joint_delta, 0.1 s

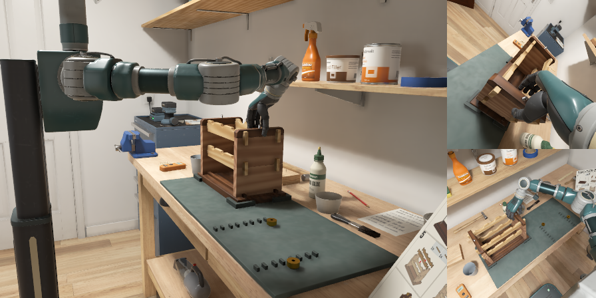R joints 89 39 -83 71 120 -79 -66, 598 -111 253, 2 0 -100, -12 99 -1, 46, tips 15 16 125, 21 77 125, 4 77 126, -13 77 122, -28 80 109. Torso joints 807. Base. Camera -15 -1171 448, 41 89 -21, 91 -42 1

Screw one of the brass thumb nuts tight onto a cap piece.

R505499503499501495504500t500500500i500500500m500500500r500500500l500500500 B500500500
